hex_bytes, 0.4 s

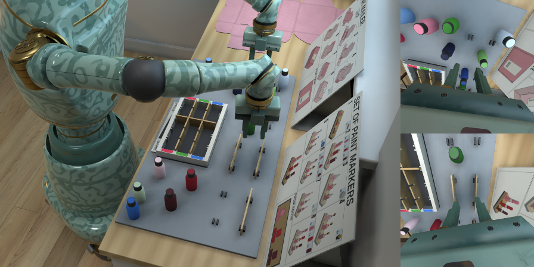R 137 870 801, -1 100 1, 100 1 -7, 36. L 173 861 1068, -5 98 -20, 96 0 -27, 36. Base. Camera 983, -1 74 68, 100 1 0

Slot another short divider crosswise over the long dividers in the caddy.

7539088297F0805A22AC3800800800800800800AC2800800800
